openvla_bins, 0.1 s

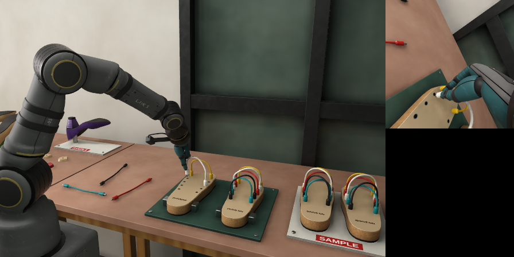R -23 119 1002, 18 96 23, 15 -26 95, 0, tips 13 34 105, 14 44 106, 5 37 56. Base. Camera 454, -1 -97 -26

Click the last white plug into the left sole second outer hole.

128 128 128 128 128 128 0 128 128 128 128 127 128 128 128 128 128 128 128
